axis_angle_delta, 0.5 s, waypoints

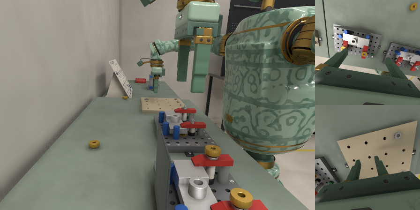R 421 -311 81, -1 1 -100, 1 -100 -1, 41. L 420 343 224, 0 -1 -100, 0 -100 1, 110. Base. Camera 514 703 269, -10 -96 -25, -99 9 6

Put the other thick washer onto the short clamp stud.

right position: 3.6 -11.2 -2.6; rotation: -0.96 -0.29 0.00 0.8
left position: 0.0 0.0 0.0; rotation: 0.31 0.29 -0.90 0.2
base: 0.0 0.0 0.0
